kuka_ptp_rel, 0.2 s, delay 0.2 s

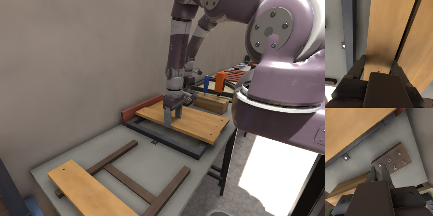R joints 15 55 22 72 0 32 -83, 510 -307 69, -1 0 -100, 93 -37 -1, 18. L joints -29 63 -5 109 -1 12 30, 403 -3 56, 1 0 -100, 0 -100 0, 74. Torso joints 788. Base. Camera 59 528 406, 55 -72 -41, -80 -60 -1

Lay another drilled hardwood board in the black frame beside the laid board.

R: PTP_REL {A1 0.00, A2 0.04, A3 -0.02, A4 -0.05, A5 0.00, A6 0.04, A7 0.00}
L: PTP_REL {A1 0.21, A2 0.86, A3 -0.07, A4 -1.05, A5 0.03, A6 0.26, A7 -0.24}
L: GRIP(63.4)
